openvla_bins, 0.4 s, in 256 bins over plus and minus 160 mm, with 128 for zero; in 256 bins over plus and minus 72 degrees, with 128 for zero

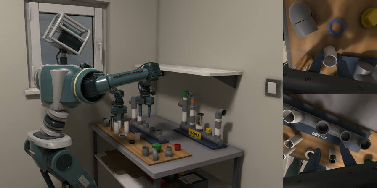R 21 134 1682, -1 98 17, 90 9 -42, 47. L -159 207 1888, -1 98 17, 92 -6 39, 32. Base. Camera 568, 1 -99 -17

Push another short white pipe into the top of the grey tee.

128 128 128 128 128 128 110 128 117 126 128 128 128 0 128 128 128
